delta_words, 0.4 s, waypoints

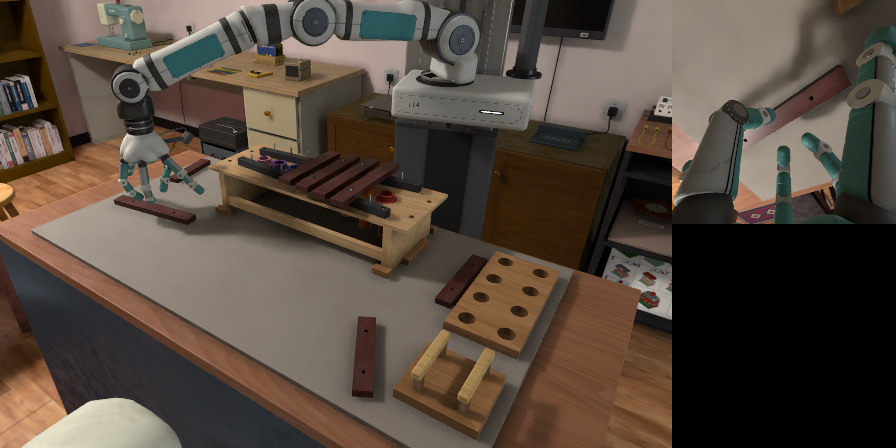R -431 502 1023, 0 100 0, -45 0 -89, 45, tips 0 -30 146, 111 -36 131, 18 25 146, -18 24 147, -113 -37 129. Base. Camera 571, 0 50 87, 100 0 0

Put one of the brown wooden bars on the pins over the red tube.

R down 41 open 1t500500500i502499498m500500500r500500500l500500501
